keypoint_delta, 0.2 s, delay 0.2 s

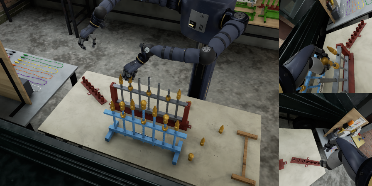R -324 829 1227, 0 100 0, -93 0 -38, 40, tips 15 19 124, 24 74 125, 6 74 125, -10 41 66, -22 40 59. L -71 954 1071, -6 100 -7, 97 7 23, 13, tips 15 -31 124, 25 -58 125, 6 -59 126, -10 -43 56, -22 -42 51. Base. Camera 1252, -1 71 70, 100 1 0

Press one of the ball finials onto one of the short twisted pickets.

R500499500496501497504501501t500500500i500500500m500500500r500500500l500500500 L500496500490498499514501505t502480494i498509497m499513494r499500500l501501500 B500500500
